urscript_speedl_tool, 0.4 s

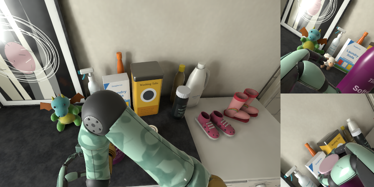R -130 397 315, -61 14 78, 79 0 62, 20, tips 10 23 103, 18 55 104, 4 57 104. L -202 545 226, 70 26 67, 69 -1 -72, 81, tips 13 11 103, 17 -89 104, 3 -90 105. Camera 716, 0 67 74, 100 0 0

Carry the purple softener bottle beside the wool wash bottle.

speedl(in_tool([0.000, -0.002, -0.002, 0.00, 0.01, 0.01]), a=5) # right
rq_move(237) # right
set_thumb([0.003, 0.000, 0.000]) # right
set_index([0.000, 0.000, 0.000]) # right
set_middle([0.000, 0.000, 0.000]) # right
speedl(in_tool([0.000, 0.002, 0.001, 0.00, 0.00, 0.00]), a=5) # left
rq_move(0) # left
set_thumb([0.000, 0.000, 0.000]) # left
set_index([0.000, 0.000, 0.000]) # left
set_middle([0.000, 0.000, 0.000]) # left
